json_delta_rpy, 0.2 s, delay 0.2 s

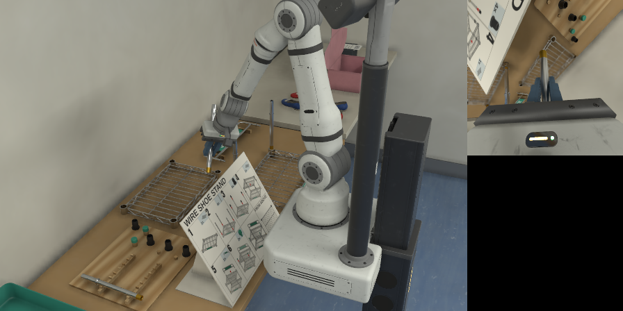R 468 -107 295, 46 -9 -88, 70 64 31, 15. Base. Camera -276 1255 1196, 37 -77 -51, -91 -42 -3

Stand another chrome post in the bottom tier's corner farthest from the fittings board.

{"arm": {"position": {"x": -19.1, "y": -45.3, "z": 6.5}, "rotation": {"roll": -6.6, "pitch": -0.5, "yaw": -6.3}, "grip": 0.00}}
